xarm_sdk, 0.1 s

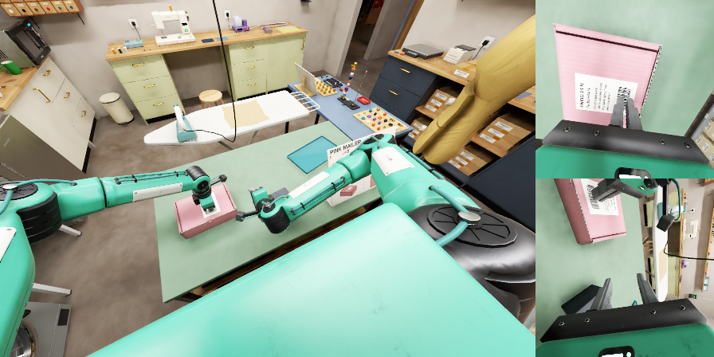R 497 -148 201, 82 3 -57, 57 1 82, 44. L 581 28 103, 0 1 -100, -100 -3 0, 6. Base. Head -25 52. Camera 125 -34 807, 56 -26 -79, -43 -90 0
right.set_servo_cartesian([496.5, -148.4, 200.9, 125.1, -0.4, 91.8])
right.set_gripper_position(343)
left.set_servo_cartesian([580.8, 28.4, 103.1, 179.8, 0.8, -88.6])
left.set_gripper_position(45)
base.move(0.0, 0.0, 0.0)
head.move(-25.4, 51.8)

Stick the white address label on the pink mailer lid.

right.set_servo_cartesian([495.9, -148.5, 201.8, 124.7, -0.2, 91.8])
right.set_gripper_position(467)
left.set_servo_cartesian([579.1, 35.5, 146.1, 180.1, 0.7, -88.5])
left.set_gripper_position(184)
base.move(0.0, 0.1, 0.0)
